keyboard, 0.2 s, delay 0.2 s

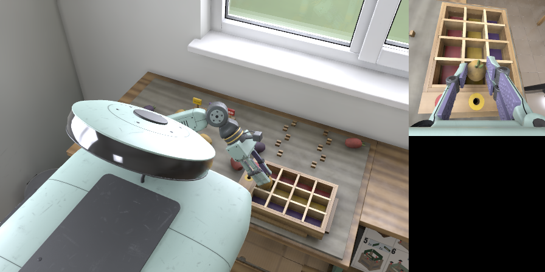R 191 930 767, 61 68 -41, -45 -12 -88, 33. Base. Camera 1014, 0 70 71, 100 0 0

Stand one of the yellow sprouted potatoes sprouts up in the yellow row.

> f1 w1 x10
